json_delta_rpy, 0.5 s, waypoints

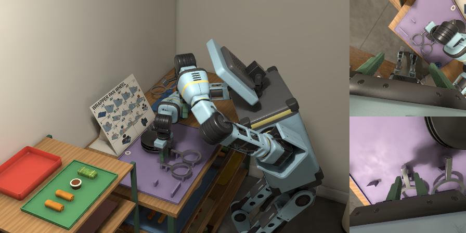R 506 -58 903, -1 0 -100, -50 -87 0, 30. L 425 77 1266, 0 0 -100, 0 -100 0, 110. Base. Camera 573 1596 2193, -6 -84 -54, -100 7 0

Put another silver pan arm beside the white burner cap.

{"right": {"position": {"x": 1.2, "y": 7.4, "z": -8.6}, "rotation": {"roll": 0.1, "pitch": -0.3, "yaw": -0.5}}, "left": {"position": {"x": -0.5, "y": -0.7, "z": -0.1}}, "base": {"forward": -0.1, "left": -0.1, "turn_left": 0.0}}
